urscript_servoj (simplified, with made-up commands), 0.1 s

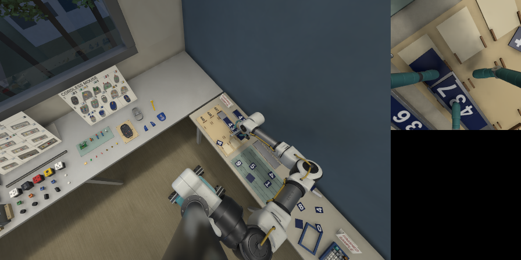R joints 78 13 -109 89 84 -59 -29, 529 102 17, -6 19 -98, -29 94 19, 65, tips 0 -39 191, 34 19 192, -34 20 191. Torso joints 453. Base. Camera 21 35 1144, 26 25 -93, 69 -72 0
servoj([1.3678, 0.2214, -1.9013, 1.5556, 1.4574, -1.0273, -0.5088])
rq_move(160)
set_thumb([0.000, -0.039, 0.191])
set_index([0.034, 0.019, 0.192])
set_middle([-0.034, 0.020, 0.191])
set_torso([0.453])
set_base([0.000, 0.000, 0.0000])

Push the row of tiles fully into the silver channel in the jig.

servoj([1.3646, 0.2286, -1.9028, 1.5579, 1.4524, -1.0220, -0.5116])
set_middle([-0.034, 0.020, 0.192])
set_base([0.000, 0.000, 0.0003])
